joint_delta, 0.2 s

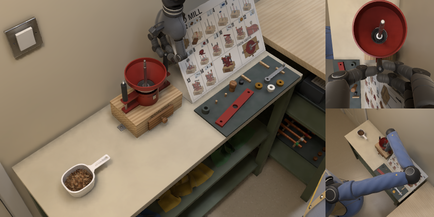R joints 114 45 -123 110 -67 8 169, 744 -286 203, 6 4 -100, 95 -30 4, 3, tips 0 -16 160, 15 15 161, -15 3 157. Torso joints 703. Base. Camera 243 515 1095, 34 -53 -78, -84 -55 0

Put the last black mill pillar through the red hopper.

R490502500499506489498497t500510495i500485491m500498499 B500500500
